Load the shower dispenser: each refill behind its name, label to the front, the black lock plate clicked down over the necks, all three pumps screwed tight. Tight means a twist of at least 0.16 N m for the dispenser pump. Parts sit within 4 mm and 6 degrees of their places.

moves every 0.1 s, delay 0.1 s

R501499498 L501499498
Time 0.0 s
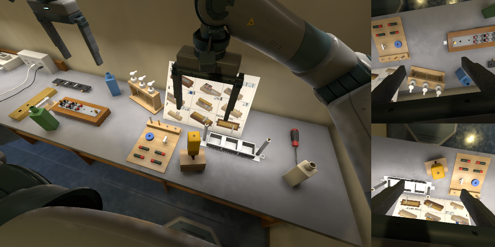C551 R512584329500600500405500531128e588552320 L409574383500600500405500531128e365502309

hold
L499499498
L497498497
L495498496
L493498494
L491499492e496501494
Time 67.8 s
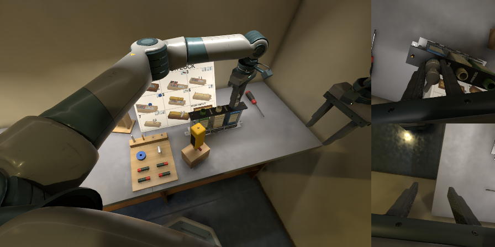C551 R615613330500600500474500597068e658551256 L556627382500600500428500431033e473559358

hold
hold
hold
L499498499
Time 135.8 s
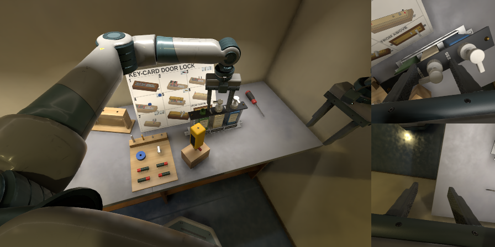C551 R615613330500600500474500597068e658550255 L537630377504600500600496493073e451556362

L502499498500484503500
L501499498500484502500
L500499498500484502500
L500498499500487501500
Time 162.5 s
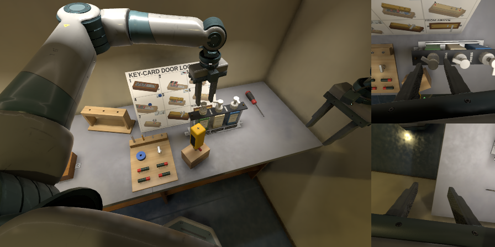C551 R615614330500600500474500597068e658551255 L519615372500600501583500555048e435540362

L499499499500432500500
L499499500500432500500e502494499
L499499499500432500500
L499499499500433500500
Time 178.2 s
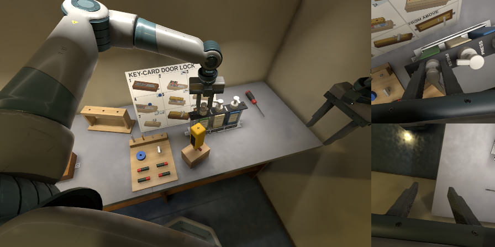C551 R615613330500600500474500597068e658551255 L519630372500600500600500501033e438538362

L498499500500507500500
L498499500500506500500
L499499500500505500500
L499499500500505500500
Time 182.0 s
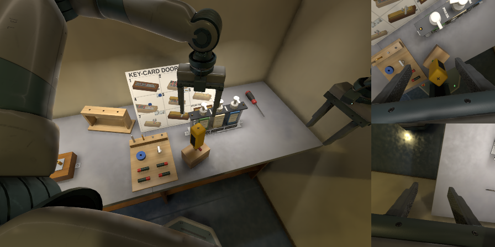C551 R615613330500600500474500597068e658551256 L510603346500600500599500487100e428518356

hold
hold
hold
hold
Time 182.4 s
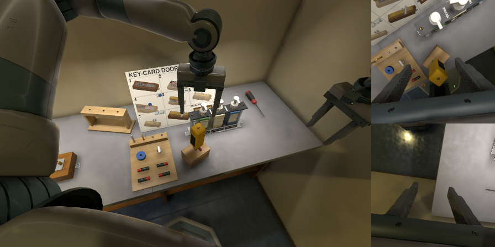C551 R615613330500600500474500597068e658551255 L510603346500600500599500487100e428518356

done
